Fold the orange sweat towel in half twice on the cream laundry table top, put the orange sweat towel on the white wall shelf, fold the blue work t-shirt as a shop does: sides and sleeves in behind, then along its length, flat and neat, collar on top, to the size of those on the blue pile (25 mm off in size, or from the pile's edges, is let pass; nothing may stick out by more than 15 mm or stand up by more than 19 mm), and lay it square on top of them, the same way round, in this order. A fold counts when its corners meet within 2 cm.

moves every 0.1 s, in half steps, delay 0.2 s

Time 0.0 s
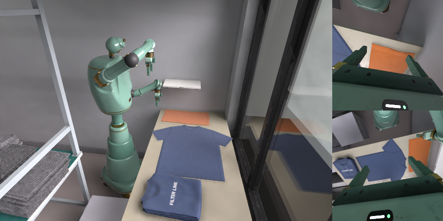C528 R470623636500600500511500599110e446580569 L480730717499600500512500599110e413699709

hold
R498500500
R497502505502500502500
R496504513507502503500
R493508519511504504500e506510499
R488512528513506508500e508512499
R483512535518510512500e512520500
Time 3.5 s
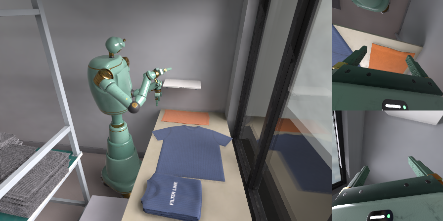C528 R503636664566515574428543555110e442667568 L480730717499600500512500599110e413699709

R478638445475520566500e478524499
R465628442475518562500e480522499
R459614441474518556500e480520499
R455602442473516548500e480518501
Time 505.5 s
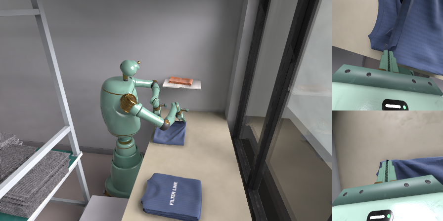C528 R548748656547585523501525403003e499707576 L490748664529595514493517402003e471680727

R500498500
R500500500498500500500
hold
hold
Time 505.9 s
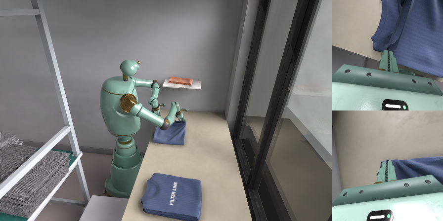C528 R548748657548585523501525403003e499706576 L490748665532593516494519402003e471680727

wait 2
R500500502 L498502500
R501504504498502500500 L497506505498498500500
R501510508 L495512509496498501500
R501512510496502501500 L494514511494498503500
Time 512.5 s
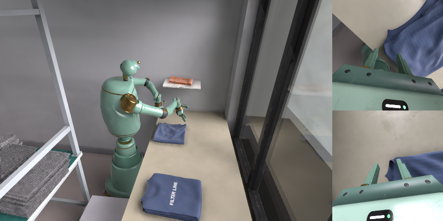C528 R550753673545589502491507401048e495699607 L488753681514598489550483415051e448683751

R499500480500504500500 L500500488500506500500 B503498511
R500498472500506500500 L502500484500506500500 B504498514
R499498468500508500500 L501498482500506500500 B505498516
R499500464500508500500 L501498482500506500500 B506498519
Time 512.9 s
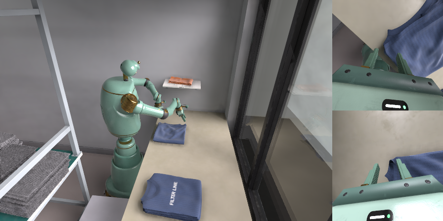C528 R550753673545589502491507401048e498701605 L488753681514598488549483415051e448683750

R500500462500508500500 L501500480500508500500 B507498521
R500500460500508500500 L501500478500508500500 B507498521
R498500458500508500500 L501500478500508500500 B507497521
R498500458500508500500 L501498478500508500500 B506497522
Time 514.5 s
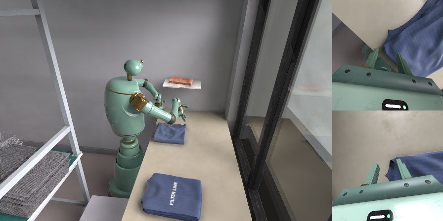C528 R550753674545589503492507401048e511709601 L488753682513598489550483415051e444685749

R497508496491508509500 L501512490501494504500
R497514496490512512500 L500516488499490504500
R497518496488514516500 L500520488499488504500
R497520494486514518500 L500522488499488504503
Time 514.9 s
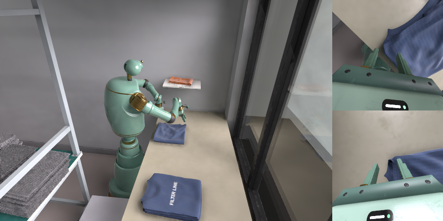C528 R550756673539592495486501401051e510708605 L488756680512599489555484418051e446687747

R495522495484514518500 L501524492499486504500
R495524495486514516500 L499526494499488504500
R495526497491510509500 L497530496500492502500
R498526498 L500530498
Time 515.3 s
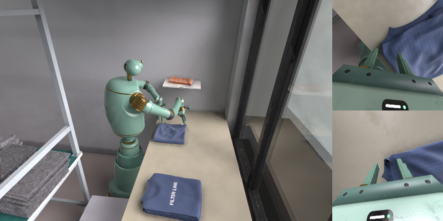C528 R549761672525595482476488404051e508704615 L488761678509599489563486423054e447690745

R498526500500500500500 L500526500500500500500
R500524498 L498524500
R500520500 L498520500
R500514500 L500514498
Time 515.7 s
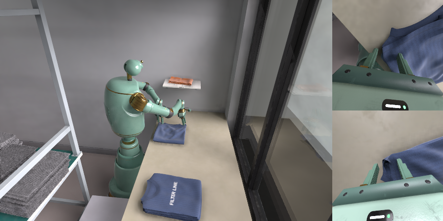C528 R549767671523595480474486404051e507703617 L488767678509599489564486424054e447694743

hold
hold
hold
R498500500
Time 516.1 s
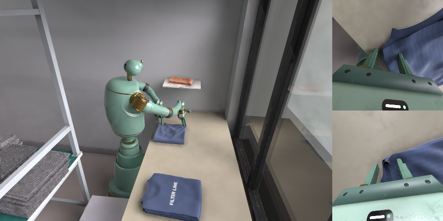C528 R549769671523595480474486404051e506704618 L488769678509599489564486424054e447695743

L498500500
L498502500
L500504500
L500504500
L500504500
L500504500
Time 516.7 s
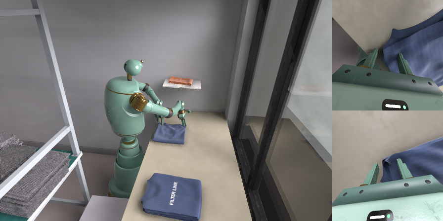C528 R549769671523595480474486404051e506704618 L488770678509599489564486424054e446695743

L498504500
L498504500
hold
L500504498
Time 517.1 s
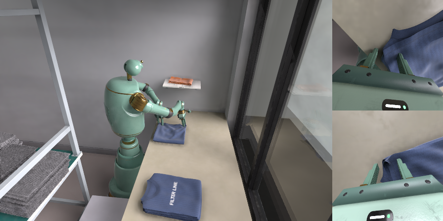C528 R549769671523595480474486404051e506704618 L488771678509599489564486424054e446695743

hold
L498504500
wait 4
L500504500500500500500
L500506500498500498500
hold
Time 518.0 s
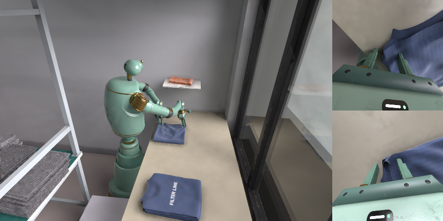C528 R549769671523595480474486404051e506704618 L488771678509599489564485424054e446696743

L500508500498500498500
L500506500497500496500
L500506500495500497500
L500506500495500497500
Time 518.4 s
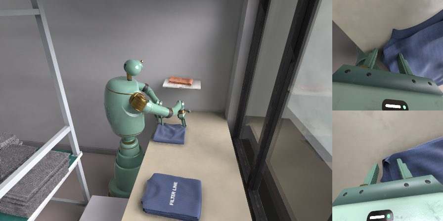C528 R549769671523595480474486404051e506704618 L488771678511599487563483425054e445696744

hold
hold
L500506500
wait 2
L500504500
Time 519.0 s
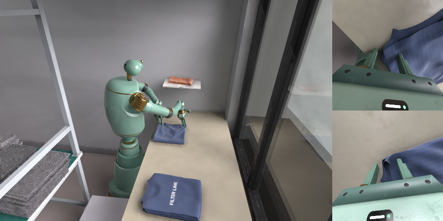C528 R549769671523595480474486404051e506704618 L488770678512598485563481425054e444696744

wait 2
L500506498500500500496
L502508498
L503508495502500502496
L503508495505500503500
L505508493505500503494
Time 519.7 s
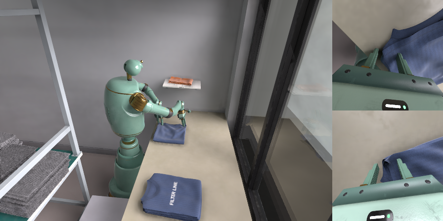C528 R549769672523595480474486404051e506704618 L488771678511599487563483425047e445696744

L505506493
L503504495500500498494
L503506495497500496500
L502506498498500498495
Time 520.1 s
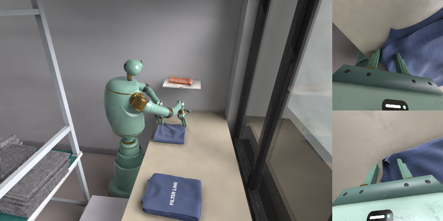C528 R549769671523595480474486404051e506704618 L490771676510599488563484424035e447696742

L501506496496500499500
L501508496495500497495
L503506495495500495500
L501506496497500496494
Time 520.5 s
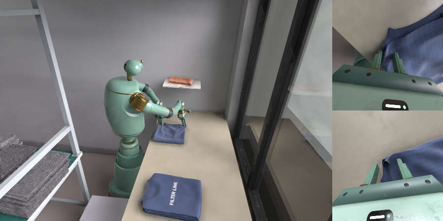C528 R549769671523595480474486404051e506704618 L490771675513598484563479425026e445697743

L503506495498500498500
L501506496500500500493
L501504496500500500500
L501506496500500500494
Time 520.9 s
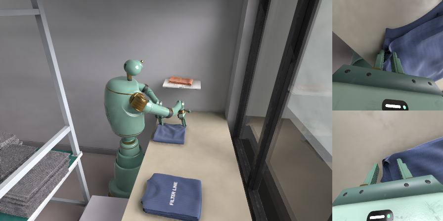C528 R549769671523595480474486404051e506704618 L491771674515597482563477426015e445697743

L501506496
L502506498502500500495
L502506498502500500495
hold
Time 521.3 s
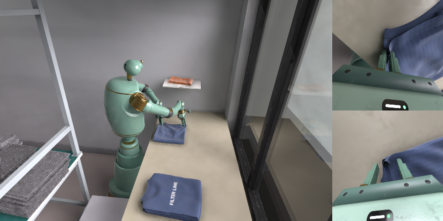C528 R549769671523595480474486404051e506704618 L492770674515597482562476426005e445698742

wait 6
R500502500
R500506500
R500506500
R500506500
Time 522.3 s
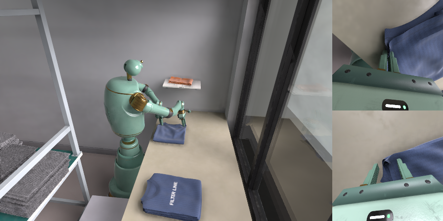C528 R549769671523595480474486404051e506704618 L492770674515597482562477426005e445698742

R500506500
R502504500
R502504500
R500504500
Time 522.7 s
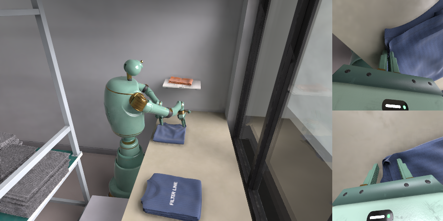C528 R549770672523595480474486404051e505704619 L492770674515597482562477426005e445698742

R500504498
R500504498
R500504500
R500506500
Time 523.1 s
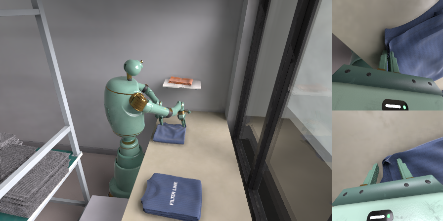C528 R549771672523595480474486404051e505704619 L492770674515597482562477426005e445698742

R500506500500500500503
R500506500500500500503
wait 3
R500504500
hold
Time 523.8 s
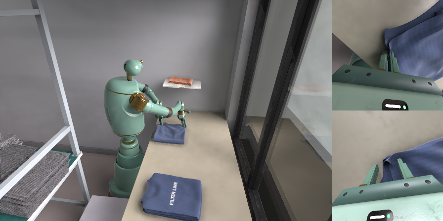C528 R549771672524595480475486404054e505703619 L492770674515597482562477426005e445698742

hold
R500504498500500502496
R500506498
R499508496500502500496
R499508494502502500500
R499508494504500499495
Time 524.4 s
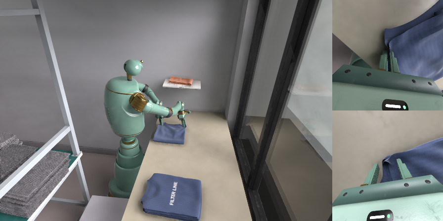C528 R549771671523595480474486404046e505704619 L492770674516597482562476426005e445698742

R499508492
R499508492500500502493
R499508492496500503500
R499508492496500501495
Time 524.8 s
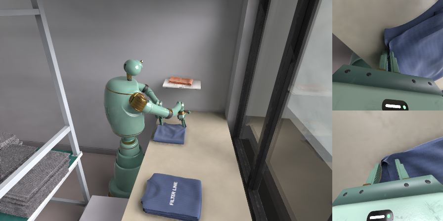C528 R548771670523595480475486404035e506705617 L492770674516597482562476426005e445698742

R499508490496500501500
R499508492496500503495
R499506492494502503500
R499508492494502503494
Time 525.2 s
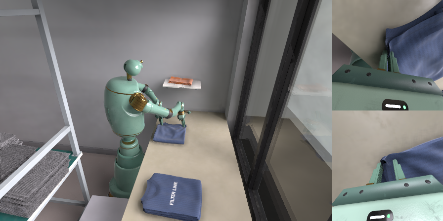C528 R548771669522595477475483405026e506704618 L492770674516597482562476426005e445698742

R499506492496500501500
R499506492498500500493
R499506490
R499506490500500500494
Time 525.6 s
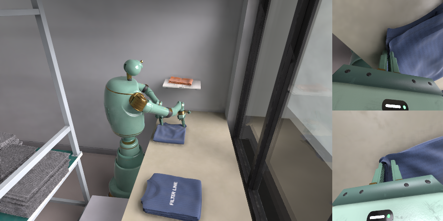C528 R548771668521594474475480405014e505704619 L492770674516597482562476426005e445698742

R498506488
R499508490
R499508492
hold
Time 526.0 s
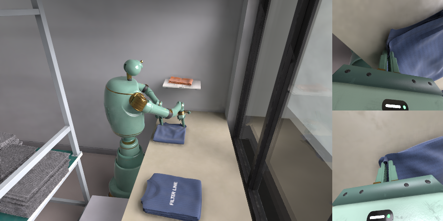C528 R547770667522594475475480405007e506705616 L492770674516597482562476426005e445698742

hold
hold
R499506496
hold
hold
R499508496
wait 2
R499506496498500502500
hold
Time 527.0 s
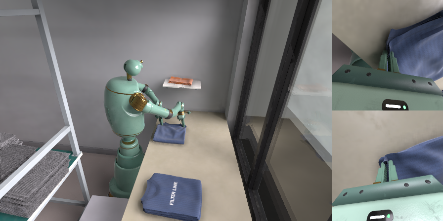C528 R547771667522594474475480405007e506705616 L492770674516597482562476426005e445698742

hold
R499508496
hold
R499506496
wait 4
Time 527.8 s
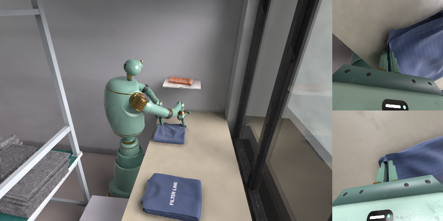C528 R547771667521594474475479405007e506705617 L492770674516597482562476426005e445698742

R499508496
hold
hold
hold
hold
R499506496
hold
hold
R499508496
hold
hold
hold
hold
R499506496
hold
hold
R499508496
hold
hold
hold
hold
R499506496
hold
hold
R499508496
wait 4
R499506496
hold
hold
R499508496
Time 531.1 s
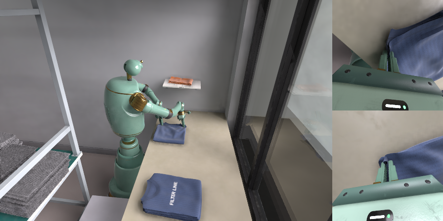C528 R547771667521594474475479405007e506705617 L492770674516597482562476426005e445698742

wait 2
R502504502500500500510
R503500508500500500525
R503496510
R501492510500500500511
R503486510
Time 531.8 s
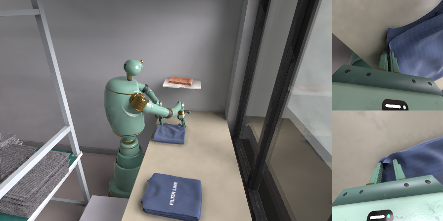C528 R548770668521594474475479405032e505704619 L492770674515597482562477426005e445698742

R505484507500502500507
R505486505503504504500
R503492504505508505500
R502494502509514509500
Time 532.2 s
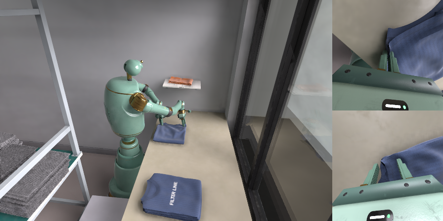C528 R549767670521594474474479406050e505701621 L492770674515597482562477426005e445698742

R502494502512520512500
R504496499512522512500
R504498499512522512504
R505498495512520512500
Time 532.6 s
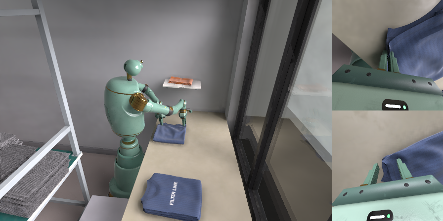C528 R549766670511597479464484408050e507699621 L492770674515597482562477426005e445698742

R505498495512520512500
R504498497507512509500
R502500498503504504500
hold
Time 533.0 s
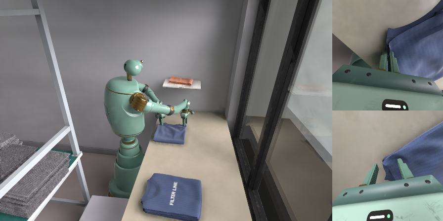C528 R550766669499599486452488413054e509698620 L492770674515597482562477426005e445698742

hold
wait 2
R502504500
R502506498
R502508498
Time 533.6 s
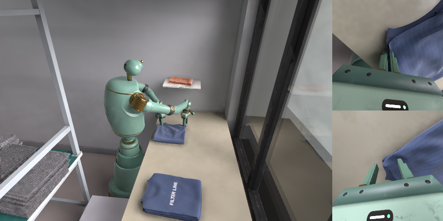C528 R550766669498599487452488413054e509698620 L492770674515597482562476426005e445698742

R501510496
R502508498
R502508498498500500500
R502508498
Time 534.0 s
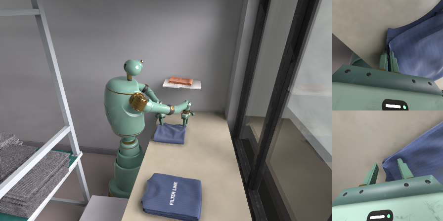C528 R551768669498599487452487413054e508698620 L492770674515597482562476426005e445698742

R502508498
hold
R500502498
hold
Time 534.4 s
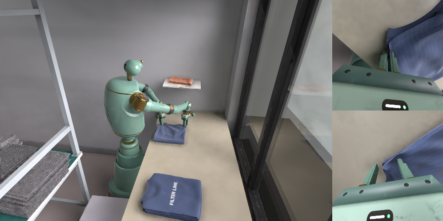C528 R551770668498599486452487413054e508697622 L492770674515597482562476426005e445698742

hold
hold
R500502500
R500506500
R500506500
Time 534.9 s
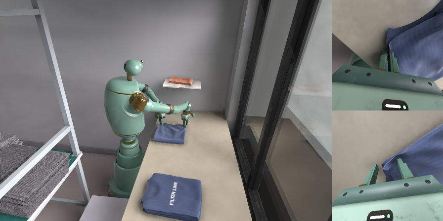C528 R551770668498599486452487413054e508697622 L492770674515597482562476426005e445698742

R500506500
R500506500
R500506500
hold
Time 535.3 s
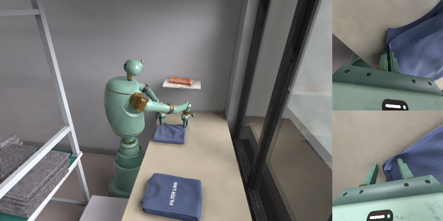C528 R551771668498599486452486413054e507696623 L492770674515597482562476426005e445698742

hold
hold
R500506500
hold
hold
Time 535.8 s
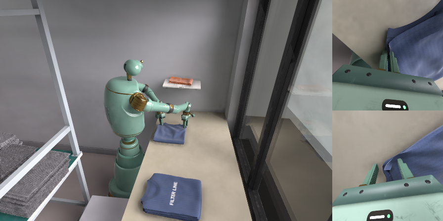C528 R551771668498599486452486413054e507695624 L492770674516597482562476426005e445698742

L500506500500500502500
hold
hold
R500506500500500500496
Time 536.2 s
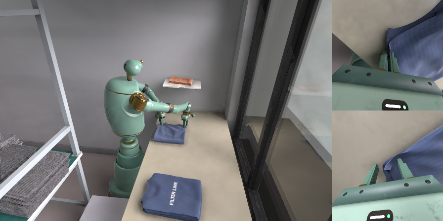C528 R551771668498599486452487413054e507695624 L492770674515597482563477426005e445698742

R500506498
R499506496498500500496
R497508494500500500500
R497508494502500500494
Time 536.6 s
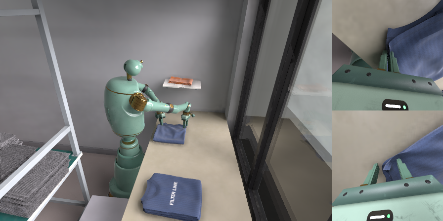C528 R551771668498599485452486413046e507695624 L492770674515597482563477426005e445698742

R497508492500500500500
R497508492498500502494
R497506492496500503500
R497508494496500503495
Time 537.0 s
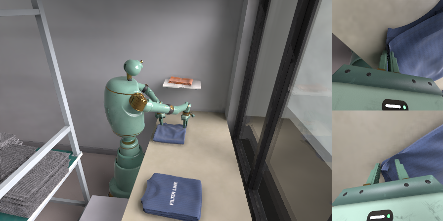C528 R550771667497599484452485413035e507697622 L492770674515597482563477426005e445698742

R497508494496500503500
R497506494496502503494
R497506492494502501500
R499506492494500501500
